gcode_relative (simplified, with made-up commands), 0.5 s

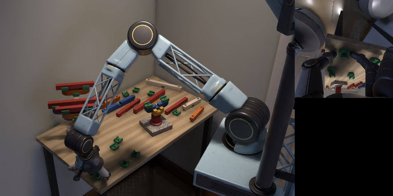R 605 221 26, -1 -34 -94, 100 -8 2, 42, tips 0 -34 176, 30 123 158, 0 30 178, -30 125 157. Camera -102 1186 1226, 36 -74 -56, -89 -45 1

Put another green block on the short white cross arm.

G91 G1 X-0.1 Y-0.2 Z5.4 A0.0 B0.0 C0.0 S13.8
M100 (thumb) 0.0 9.8 -3.1
M100 (index) 0.0 -1.5 1.4
M100 (middle) 0.0 -15.9 -5.0
M100 (ring) 0.0 -2.9 2.5
